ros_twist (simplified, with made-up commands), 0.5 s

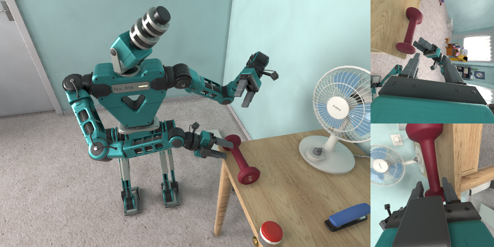R 393 338 62, 17 92 -35, 1 -36 -93, 50. L 274 430 212, 67 -60 -43, 3 -56 83, 60. Camera 976 50 724, -75 16 -64, 21 98 0

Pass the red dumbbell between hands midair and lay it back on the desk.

right_twist: {linear: {x: -0.026, y: -0.140, z: 0.099}, angular: {x: 0.00, y: 0.00, z: 0.00}}
right_gripper: {position: 0.080}
left_twist: {linear: {x: 0.000, y: 0.000, z: 0.000}, angular: {x: 0.00, y: 0.00, z: 0.00}}
left_gripper: {position: 0.060}
